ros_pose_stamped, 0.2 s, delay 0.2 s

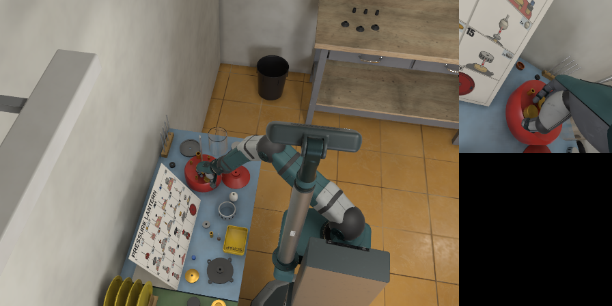R 354 563 89, 5 -2 -100, 42 91 0, 25, tips 15 19 124, 15 74 125, 6 44 74. Base. Camera -653 230 1763, 57 13 -81, 21 -98 0
pose: {position: {x: 0.3544, y: 0.5630, z: 0.0894}, orientation: {x: 0.214, y: 0.976, z: -0.006, w: 0.025}}
gripper: {position: 0.0249}
thumb: {thumb_x: 0.0149, thumb_y: 0.0192, thumb_z: 0.1242}
index: {index_x: 0.0152, index_y: 0.0745, index_z: 0.1252}
middle: {middle_x: 0.0064, middle_y: 0.0436, middle_z: 0.0739}
base: {forward: 0.0000, left: 0.0000, turn_left: 0.000}

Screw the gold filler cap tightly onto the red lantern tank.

pose: {position: {x: 0.3542, y: 0.5611, z: 0.0898}, orientation: {x: 0.096, y: 0.989, z: -0.010, w: 0.116}}
gripper: {position: 0.0253}
thumb: {thumb_x: 0.0147, thumb_y: 0.0188, thumb_z: 0.1242}
middle: {middle_x: 0.0064, middle_y: 0.0437, middle_z: 0.0740}
